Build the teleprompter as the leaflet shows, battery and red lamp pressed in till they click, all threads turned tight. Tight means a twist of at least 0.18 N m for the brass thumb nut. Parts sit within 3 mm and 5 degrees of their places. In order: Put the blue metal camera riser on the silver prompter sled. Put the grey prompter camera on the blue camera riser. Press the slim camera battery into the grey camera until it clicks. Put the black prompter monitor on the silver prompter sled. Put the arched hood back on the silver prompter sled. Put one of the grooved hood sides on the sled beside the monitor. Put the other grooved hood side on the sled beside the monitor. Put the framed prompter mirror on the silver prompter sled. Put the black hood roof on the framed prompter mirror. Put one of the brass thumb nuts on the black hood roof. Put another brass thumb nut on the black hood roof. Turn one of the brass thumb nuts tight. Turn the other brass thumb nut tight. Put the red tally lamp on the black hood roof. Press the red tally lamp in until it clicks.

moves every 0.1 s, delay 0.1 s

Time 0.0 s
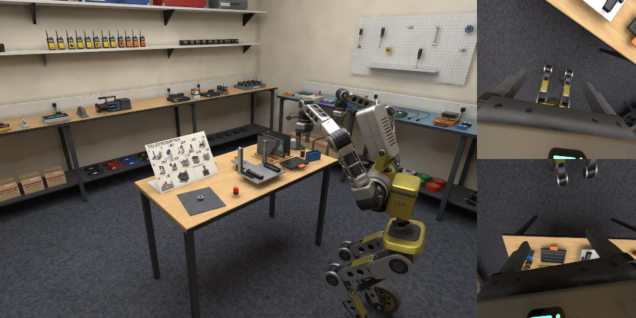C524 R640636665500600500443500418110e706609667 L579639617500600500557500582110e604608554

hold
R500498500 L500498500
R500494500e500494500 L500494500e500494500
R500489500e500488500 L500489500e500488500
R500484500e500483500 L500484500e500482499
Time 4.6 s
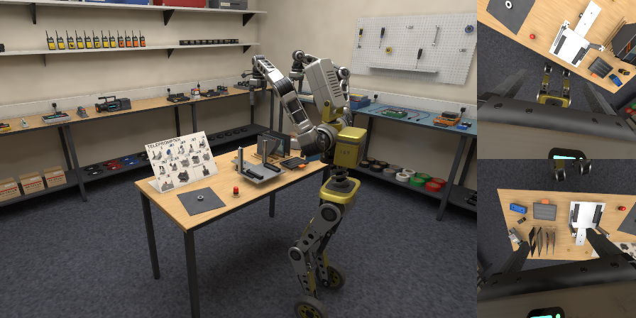C524 R580587707500600500444500417110e649560707 L519590658500600500556500583110e546560593

B540500500
B531500500
B521500500
B511500500
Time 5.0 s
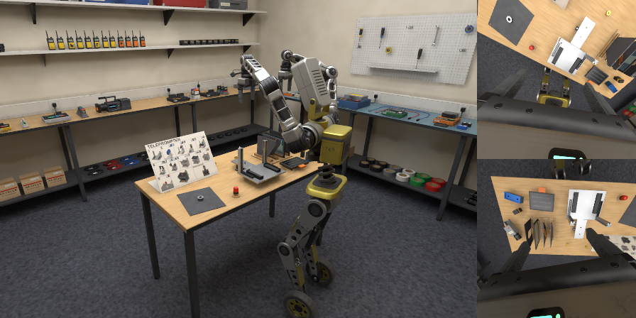C524 R566587716500600500444500417110e633560717 L505590667500600500556500583110e531560603

hold
hold
hold
hold
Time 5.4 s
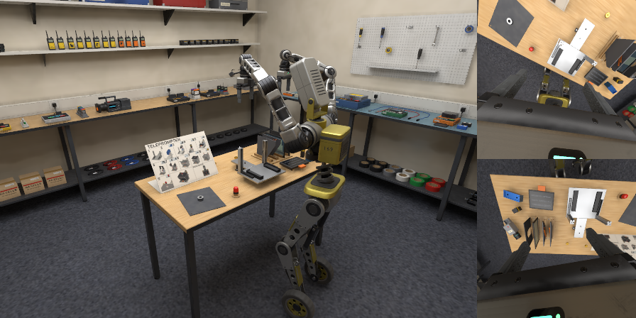C524 R565587716500600500444500417110e631560718 L505590668500600500556500583110e529560605

R500502501500501500460 L499501499
R506510503500505500500e507508511 L498504490
R513521507500511500500e513518522 L496508479e487501473
R521535513500519500500e521530533 L492514465e477506457
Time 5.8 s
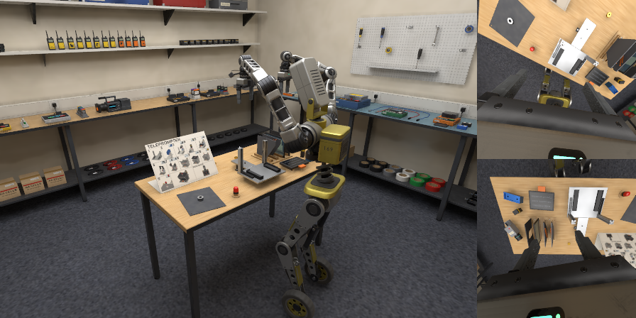C524 R567590717500600500439500421070e633562720 L504591665500600500556500583110e529559603

R527546516500525500500e526541538 L489519453e478509446
R530550517500528500500e526550538 L488520447e480514443
R531550518500529500500e527552531 L489520447
R530550518499528500500e528552523 L489521448e484524448
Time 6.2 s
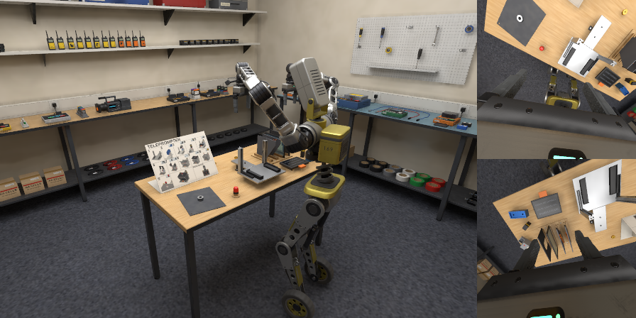C524 R579610724499600501414500449070e643579735 L499599645500600501556500583110e519563581

R530550517499528499500e529552515 L488521447e486529450
R530550517500528499500e529554510 L487521447e493529453
R531550518500528499500 L489520449e495530457
R531550518500528500500 L492516460e494529468
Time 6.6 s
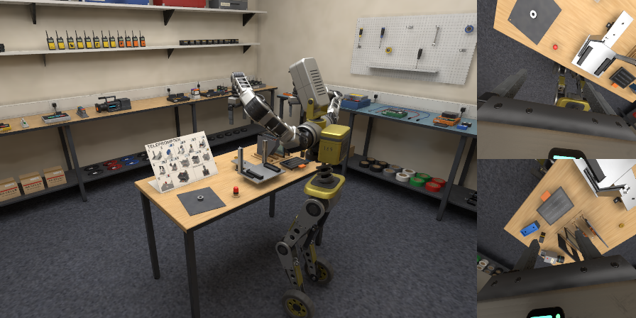C524 R592632732500600500401500489070e656602743 L493608622500600501556500583110e514575558

R530551517500528500500 L494511473
R530551518500528499500e529553483 L497505487
R530551518500528499500e531541475
R530551517500528500500e535528468
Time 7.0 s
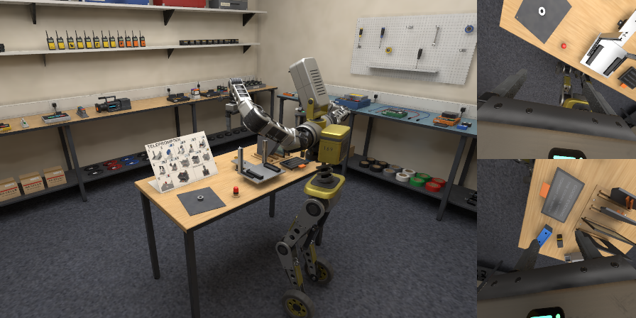C524 R605655739500600499405500532070e669627738 L491613612500600500556500583110e512584548

R530550517501528500500e535514465 L500500500
R531549518501527499500e532504466
R531549518500527499500e525501470
R530550518500528500500e520503473
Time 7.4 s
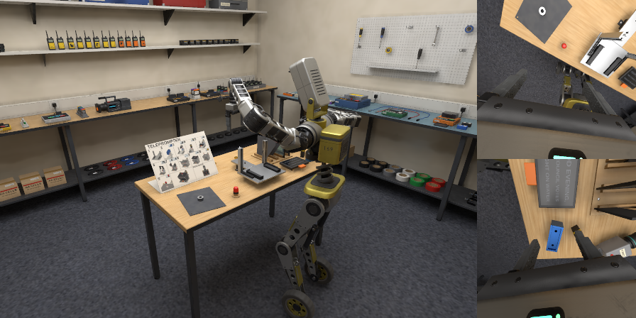C524 R619677747500600500427500568070e684635724 L491612612500600500556500583110e512584548

R529549517501527500500e515505477
R523538513501521500500e508506485
R514524509500513500500e504505492
R506511504500506500500
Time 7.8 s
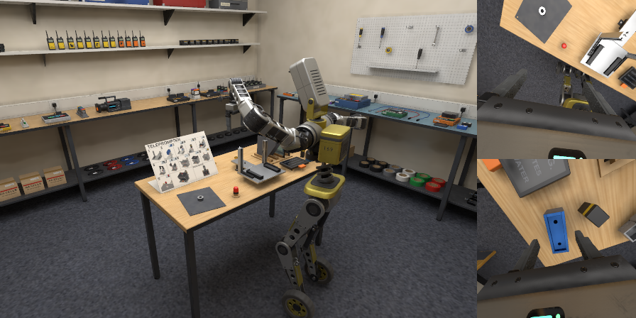C524 R630695753500600500455500589070e690637714 L491613612500600500556500583110e512584548

R501504501
hold
hold
hold
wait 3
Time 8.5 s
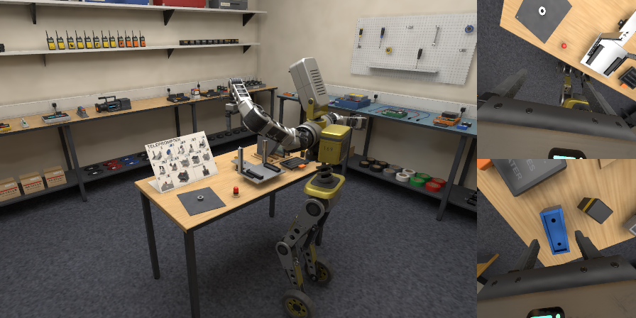C524 R631697754500600500458500591070e690637713 L491612612500600500556500583110e512584548

R500510500
R501522500
R502531501e499502502
R501533501500501501500
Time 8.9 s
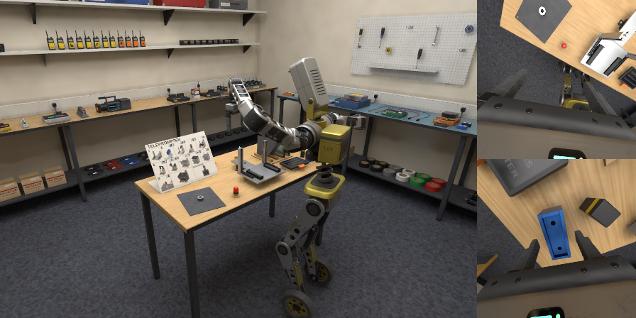C524 R631704754500600500458500591070e690637714 L491613612500600500556500583110e512584548

R500525501
R500514500501500500500e499495504
R501506499e499494503
Re499498501
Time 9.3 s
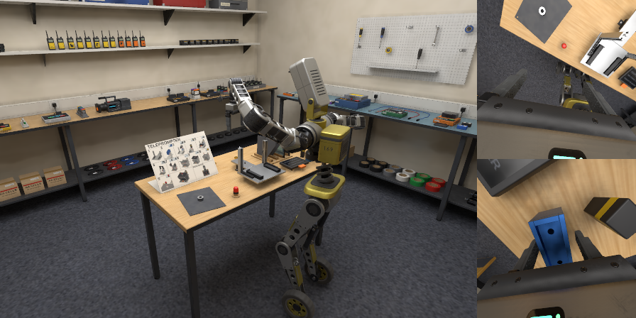C524 R631713754500600500458500591070e689637716 L491612612500600500556500583110e512584548

hold
R500500500500500500460
R500500500500500500460
R499499500500500500460
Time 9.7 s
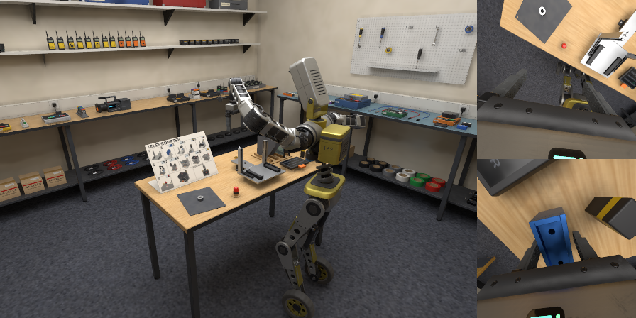C524 R632713754500600500458500591047e689636716 L491612612500600500556500583110e512584548

R500499500500500500490
R500499500500500500490
R500499500500500500490
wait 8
R499490500
R496480500500499500500
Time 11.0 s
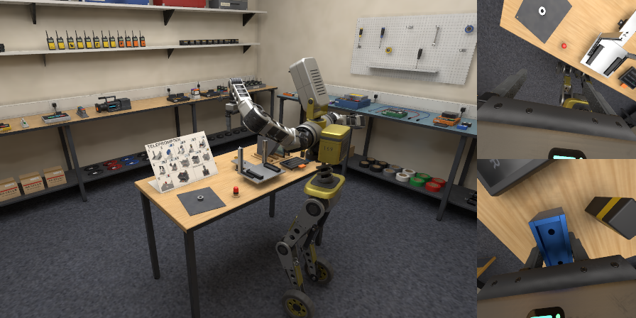C524 R632713754500600500458500591044e689636716 L491612612500600500556500583110e512584548

R481468498500493501500e496497507
R466457497500488500500e487495520
R456452497500485500500e480493529
R452452497500483500500e473488535
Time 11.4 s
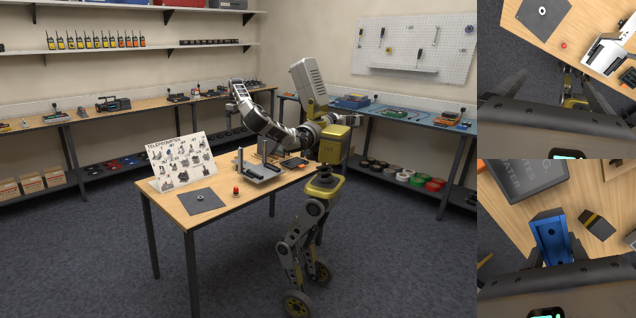C524 R624700753500600500450500586044e687635720 L491612612500600500556500583110e512584548

R452452496500483500500e466485537
R452452496500483500500
R452452496500483500500
R452453496500483501500
